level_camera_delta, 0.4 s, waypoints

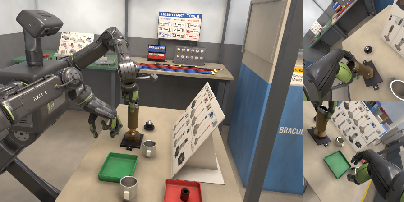R -136 396 728, 0 100 0, 96 0 30, 39, tips 14 19 124, 24 74 125, 6 74 125, -10 40 66, -21 39 60. L -57 406 992, 0 100 0, -5 0 -100, 40, tips 15 -20 124, 24 -74 126, 7 -74 125, -10 -43 56, -22 -42 51. Base. Camera 572, 2 35 94, 100 -6 0

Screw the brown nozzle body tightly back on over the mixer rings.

R499500500500500500501t500500500i500500500m500500500r500500500l500500500 L499523501500476500485t505460485i497523494m499520493r500500500l501501501 B500500500
